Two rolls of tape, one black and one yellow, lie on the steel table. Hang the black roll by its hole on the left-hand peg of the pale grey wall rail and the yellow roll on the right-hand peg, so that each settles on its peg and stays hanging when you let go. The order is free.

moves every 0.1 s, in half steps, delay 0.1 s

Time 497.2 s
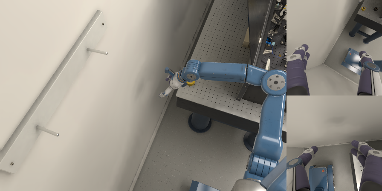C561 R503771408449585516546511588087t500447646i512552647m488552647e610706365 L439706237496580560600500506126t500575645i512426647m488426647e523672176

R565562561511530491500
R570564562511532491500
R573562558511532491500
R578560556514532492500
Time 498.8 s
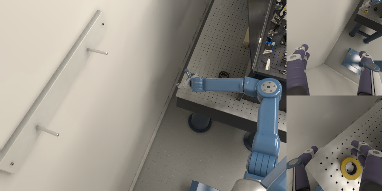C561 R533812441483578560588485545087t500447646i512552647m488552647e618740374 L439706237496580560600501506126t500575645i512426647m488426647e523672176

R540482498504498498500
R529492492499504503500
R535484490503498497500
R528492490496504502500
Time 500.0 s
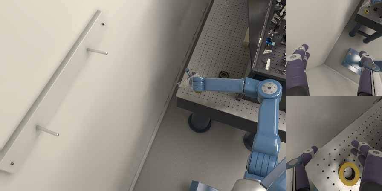C561 R534812442483577561588483545087t500447646i512552647m488552647e620743374 L439706237496580560600501506126t500575645i512426647m488426647e523672176

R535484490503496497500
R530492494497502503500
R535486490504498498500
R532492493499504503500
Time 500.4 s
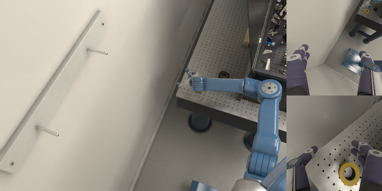C561 R534812443483578561589485544087t500447646i512552647m488552647e619742374 L439706237496580560600501506126t500575645i512426647m488426647e523672176

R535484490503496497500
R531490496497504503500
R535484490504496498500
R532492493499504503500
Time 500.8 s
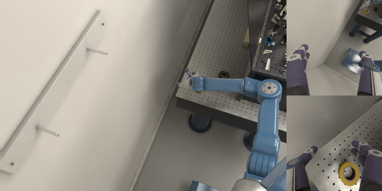C561 R534812442483577561587483546087t500447646i512552647m488552647e620744374 L439706237496580560600501506126t500575645i512426647m488426647e523672176

R537486491504498498500
R537470495516486482500
R542468497512488477500
R519492494492502501500
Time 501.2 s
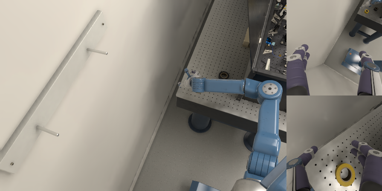C561 R535809443486575565584474548087t500447646i512552647m488552647e620744374 L439706237496580560600501506126t500575645i512426647m488426647e523672176

R498500490490498502500
R496486486501476476500
R504470483505456455500
R520462485506440439500
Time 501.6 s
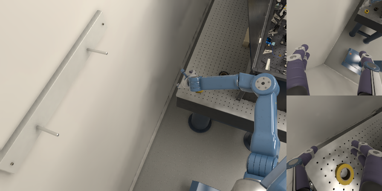C561 R531809441487578561575467558087t500447646i512552647m488552647e611728374 L439706237496580560600501506126t500575645i512426647m488426647e523672176

R536460487506430428500
R543464488504424422500
R542470486500420419500
R541480485498422418500
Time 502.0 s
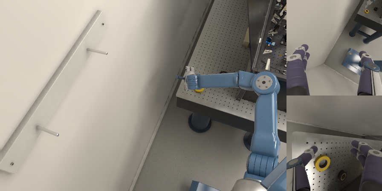C561 R535802439498580560509441580087t500447646i512552647m488552647e609723373 L439706237496580560600501506126t500575645i512426647m488426647e523672176

R541486485496422419500
R543488484492420419500
R543490484488422420500
R543490484485422419500
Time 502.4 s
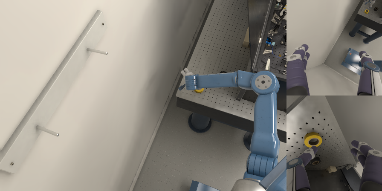C561 R540799436511580559432463563087t500447646i512552647m488552647e608719372 L439706237496580560600500506126t500575645i512426647m488426647e523672176

R542490482483422418500
R540490481478420418500
R537490480475422421500
R537490480473422420500
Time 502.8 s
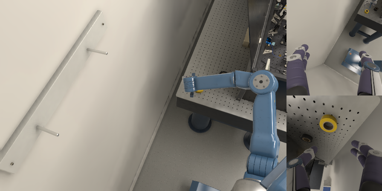C561 R545798432524578558403521511087t500447646i512552647m488552647e605716372 L439706237496580560600501506126t500575645i512426647m488426647e523672176

R534492483472424423500
R529492487469424426500
R524494490467426432500
R521494493465424434500
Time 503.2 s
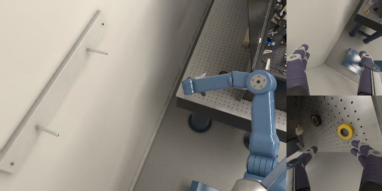C561 R549797429534575557447565446087t500447646i512552647m488552647e601713371 L439706237496580560600501506126t500575645i512426647m488426647e523672176

R518494497467426438500
R516496497465424439500
R514496498463424440500
R514500498466426441500
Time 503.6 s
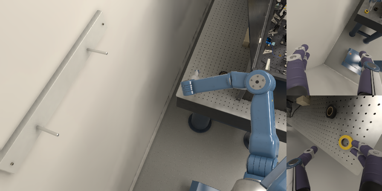C561 R549797429535574557508558419087t500447646i512552647m488552647e600713371 L439706237496580560600501506126t500575645i512426647m488426647e523672176

R514504498466426441500
R515514500466426441500
R515524500467428442500
R514530498471438452500
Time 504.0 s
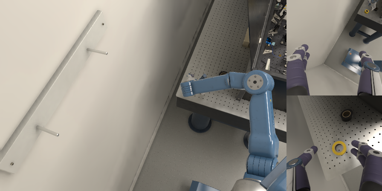C561 R549800429535574558570521431087t500447646i512552647m488552647e599713371 L439706237496580560600501506126t500575645i512426647m488426647e523672176

R514532498475450461500
R514522498484466472500
R514512498491480484500
R514502496495490493500
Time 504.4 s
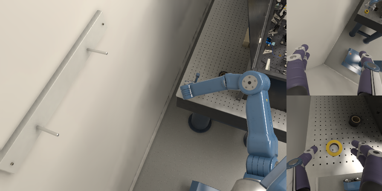C561 R549806429535574558590490458087t500447646i512552647m488552647e595714371 L439706237496580560600501506126t500575645i512426647m488426647e523672176

hold
hold
hold
hold
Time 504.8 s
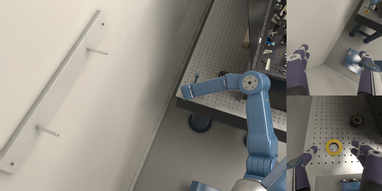C561 R549807429534574558591489460087t500447646i512552647m488552647e595715372 L439706237496580560600501506126t500575645i512426647m488426647e523672176

hold
hold
R517494499
hold
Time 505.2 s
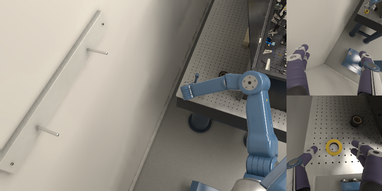C561 R549807429534574558591489460087t500447646i512552647m488552647e595715372 L439706237496580560600501506126t500575645i512426647m488426647e523672176

hold
hold
R519510503t500504500i500495500m500495500
R524526510
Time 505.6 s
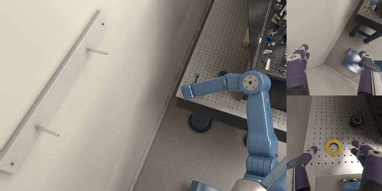C561 R550808429534574558591489460086t500448646i512551647m488551647e596715372 L439706237496580560600501506126t500575645i512426647m488426647e523672176

R528540514t500504500i500495500m500495500
R527544517
R523538512t500502500
R518528506t500500499i500498500m500498500
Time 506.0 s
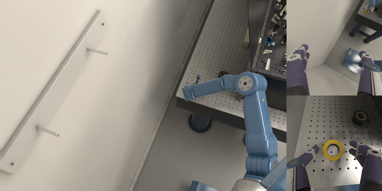C561 R552818432534574558591489460078t500452646i512547647m488547647e592719373 L439706237496580560600501506126t500575645i512426647m488426647e523672176

R515514500t500505500i500494500m500494500
R513504499t500501500i500498500m500498500
Ri500501500m500501500
hold
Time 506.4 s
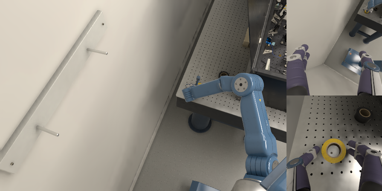C561 R552820433534574558591489460073t500453646i512543647m488543647e590720373 L439706237496579561600501506126t500575645i512426647m488426647e523672176

hold
hold
Rt500505500i500494500m500494500
Rt500501500i500498500m500498500
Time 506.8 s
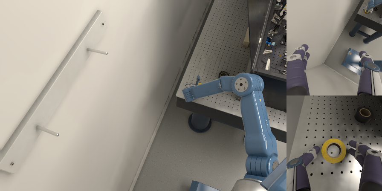C561 R552820433534574558591490460074t500454645i512544647m488544647e590720373 L439706237496580561600501506126t500575645i512426647m488426647e523672176

Rt500510500i500493500m500493500
Rt500519498i500487499m500487499
Rt500526495i500481497m500481497
Rt500523495i500482497m500482497
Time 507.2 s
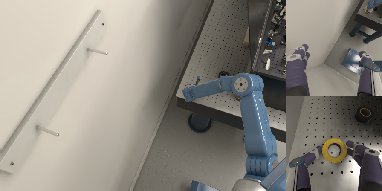C561 R552820433534574558591490460054t500464645i512535646m488537646e590720373 L439706237496580560600501506126t500575645i512426647m488426647e523672176

Rt500517497i500489499
Rt500509499i500498501m500488499
Rt500504500i500502501m500492500
Rt500502500i500503501m500493500
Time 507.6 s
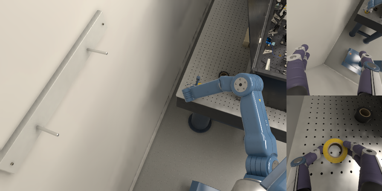C561 R552820433534574558591489460051t500466645i512530646m488537647e590720373 L439706237496580560600501506126t500575645i512426647m488426647e523672176

Rt500502500i500504501m500494499
Rt500501500
R514494498i500505501m500495499
R514482496t500501500
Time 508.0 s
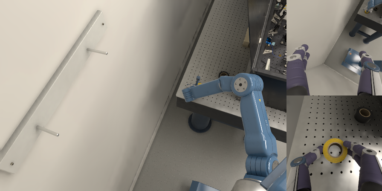C561 R553820433534574558591489460053t500464645i512531646m488538647e590720373 L439706237496580560600501506126t500575645i512426647m488426647e523672176

R512466493t500501500
R507450486t500502500i500499500m500495500
R507444482t500504499i500497499m500494499
R507450482t500506499i500496499m500493499
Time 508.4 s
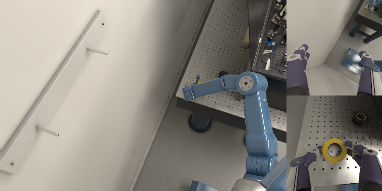C561 R551812430534574558591489461055t500463646i512533647m488537647e596718373 L439706237496580560600501506126t500575645i512426647m488426647e523672176

R508462488
R509476492t500505499
R513486495t500504499i500499500m500494499
Rt500503500i500500501m500495500
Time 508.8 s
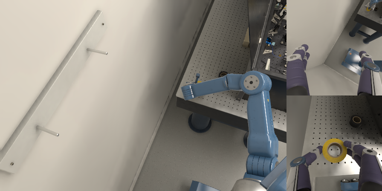C561 R550807428534574558591489460053t500464645i512531646m488537647e597716372 L439706237496580560600501506126t500575645i512426647m488426647e523672176

hold
Rt500502500i500501500
hold
R514494498t500502500m500496500
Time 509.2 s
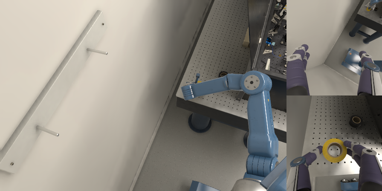C561 R550807428534574558591489460054t500463646i512532647m488537647e597716372 L439706237496580560600501506126t500575645i512426647m488426647e523672176

R511482491494508502500i500501500m500496499
R507470480489516505500
R502456469486520508500t500504499m500495499
R497448462483524512500i500499500
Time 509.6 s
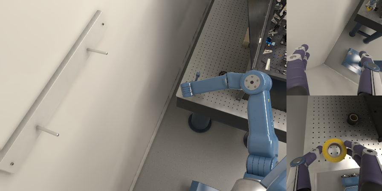C561 R549803426536578551588489454055t500463646i512532646m488537647e597713371 L439706237496580560600501506126t500575645i512426647m488426647e523672176

R493444457480528515500
R491440454478530516500
R491440454476530515500
R489438455476530515500
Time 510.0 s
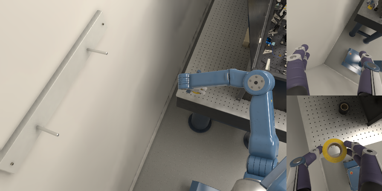C561 R545792416535588532579491439054t500463645i512532646m488537647e596706367 L439706237496580560600501506126t500575645i512426647m488426647e523672176

R488438455478528514500
R487436453478530514500
R485436454478530514500
R485436454476530515500t500503500
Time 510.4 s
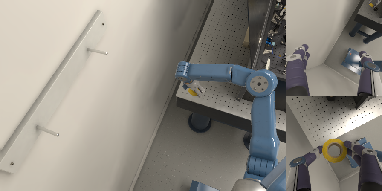C561 R538777405528596508563488424054t500463645i512532646m488537647e595697362 L439706237496580560600501506126t500575645i512426647m488426647e523672176

R483436455476530515500
R481436456475530513500
R481434456475528513500
R479434457476528515500
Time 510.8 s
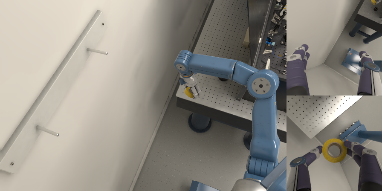C561 R533765397519598489550481415054t500463646i512532646m488537647e594694359 L439706237496580560600501506126t500575645i512426647m488426647e523672176

R480432458476528515500
R480434458475528513500
R479434461475528513500
R475430461475530513500
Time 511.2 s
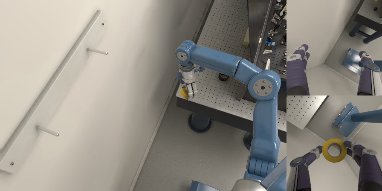C561 R526751387504595469534470411054t500463646i512532646m488537647e594691356 L439706237496580560600501506126t500575645i512426647m488426647e523672176

R475430461475528513500
R475430463473528514500
R474430465473528514500
R474428465474526511500
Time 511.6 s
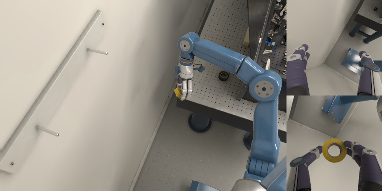C561 R518735379486587453519456412054t500463646i512532646m488537647e594688354 L439706237496580560600501506126t500575645i512426647m488426647e523672176

R473428466474526511500
R471426467473526514500
R471424469471526514500
R471422469471526513500
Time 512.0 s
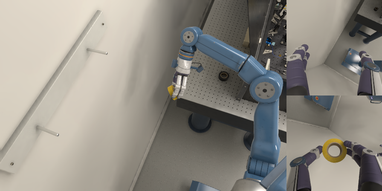C561 R510719372469575442508441419054t500463646i512532646m488537647e593686352 L439706237496580560600501506126t500575645i512426647m488426647e523672176

R470422471472526512500
R467422473472526512500
R467420473471526513500
R467418475471526513500
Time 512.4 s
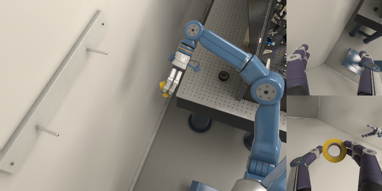C561 R501702367451559436499426432054t500463646i512532646m488537647e593684349 L439706237496580560600501506126t500575645i512426647m488426647e523672176

R468418477471526513500
R466418477472526512500
R465414478470526511500
R465414480470524511500
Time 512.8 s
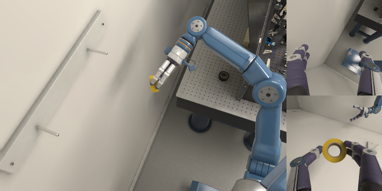C561 R491681362433538437494412453054t500463646i512532646m488537647e593681345 L439706237496580560600501506126t500575645i512426647m488426647e523672176

R465416480471524513500
R465414480471524513500
R468414481471524513500
R469416483470524511500i500501500
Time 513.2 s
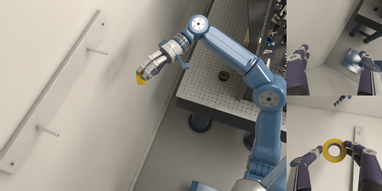C561 R483664359422522442495405471054t500463646i512532646m488537647e591679341 L439706237496580560600501506126t500575645i512426647m488426647e523672176

R467416484470524511500
R467418484471524513500
R470424485472522512500
R472430486474520511500i500499500
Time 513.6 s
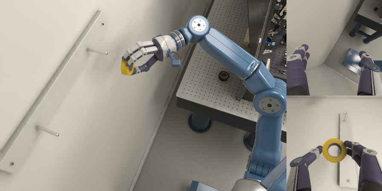C561 R474646356411504454500400493054t500463646i512532646m488537647e589675335 L439706237496580560600501506126t500575645i512426647m488426647e523672176

R480444489478516509500t500504500
R489458489483512507500
R498476494491508504500
R503488497495504504500
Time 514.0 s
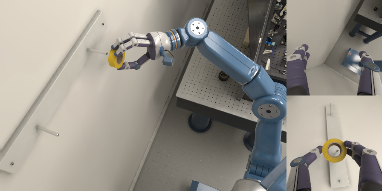C561 R469634354407493464505400507054t500463646i512532646m488537647e587673330 L439706237496580560600501506126t500575645i512426647m488426647e523672176

R506496498t500503499
Ri500501500
Rm500496500
hold
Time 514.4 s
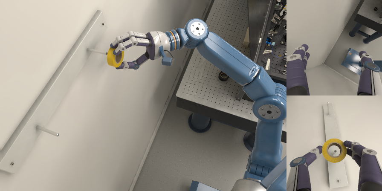C561 R469634354407491464506401508054t500463645i512532646m488537647e587672329 L439706237496580560600501506126t500575645i512426647m488426647e523672176

R504500498t500504500i500499500m500495500
R494496501m500494499
R482494503
R471498508m500495499
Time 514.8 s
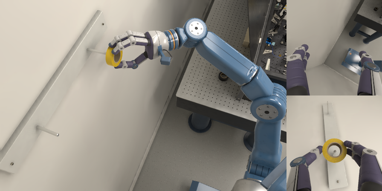C561 R467633355407491464506401508054t500463646i512532646m488536647e585673330 L439706237496580560600501506126t500575645i512426647m488426647e523672176

R462506514
R462514514t500503500i500501500m500496500
R468518511
R480520509
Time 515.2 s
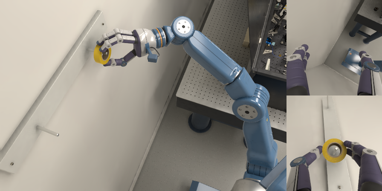C561 R458634358407492464506400508054t500463646i512532646m488536647e574677332 L439706237496580560600501506126t500575645i512426647m488426647e523672176

R491520504
R501514497
R507508495
R508506494
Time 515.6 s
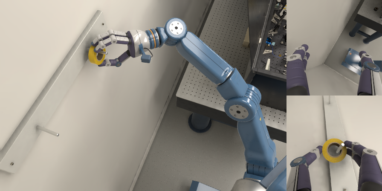C561 R454637360407491464506401508054t500463646i512532646m488536647e568679334 L439706237496580560600501506126t500575645i512426647m488426647e523672176

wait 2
R511504495
Rt500502499m500497499
Rt500501500m500499500
Rt500499500i500501500m500501500
Rt500497500i500504500m500503500
